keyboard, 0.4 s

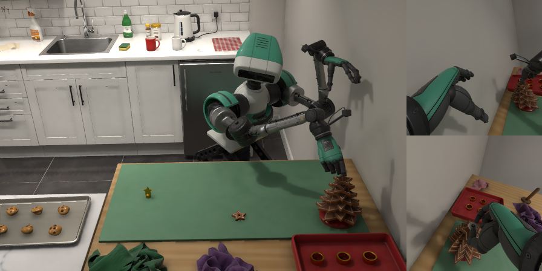R 460 882 1293, 42 91 -3, -6 0 -100, 7, tips 18 32 106, 18 62 107, 6 44 67, -10 41 60, -21 41 55. L 527 702 1648, 5 77 -64, -61 53 59, 96, tips 15 12 123, 21 -106 124, 4 -106 125, -12 -107 122, -28 -104 102. Base. Camera 1093, -1 49 87, 100 3 0

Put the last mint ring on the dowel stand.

R> f2 x7
